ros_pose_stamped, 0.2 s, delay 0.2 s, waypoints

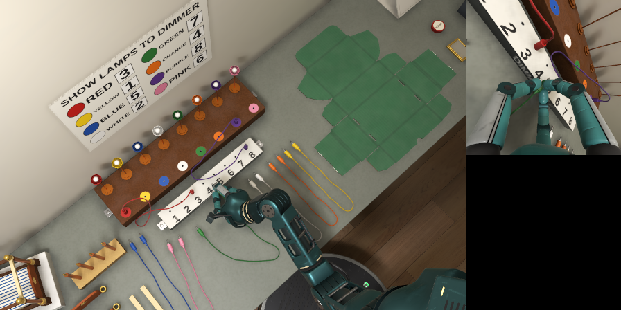R 528 -184 824, 70 -32 -64, -7 -92 38, 7, tips 0 -13 152, 8 4 150, -12 7 152. Base. Camera 352 89 2211, 13 -27 -96, -91 -41 0
pose: {position: {x: 0.5278, y: -0.1844, z: 0.8241}, orientation: {x: 0.904, y: 0.043, z: 0.380, w: 0.193}}
gripper: {position: 0.0070}
thumb: {thumb_x: 0.0000, thumb_y: -0.0130, thumb_z: 0.1518}
index: {index_x: 0.0076, index_y: 0.0044, index_z: 0.1502}
middle: {middle_x: -0.0118, middle_y: 0.0068, middle_z: 0.1518}
base: {forward: 0.0000, left: 0.0000, turn_left: 0.000}

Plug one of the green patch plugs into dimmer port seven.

pose: {position: {x: 0.5247, y: -0.1826, z: 0.8153}, orientation: {x: 0.906, y: 0.043, z: 0.375, w: 0.191}}
gripper: {position: 0.0111}
thumb: {thumb_x: 0.0000, thumb_y: -0.0146, thumb_z: 0.1520}
index: {index_x: 0.0091, index_y: 0.0049, index_z: 0.1503}
middle: {middle_x: -0.0129, middle_y: 0.0074, middle_z: 0.1518}
base: {forward: 0.0003, left: 0.0000, turn_left: 0.000}
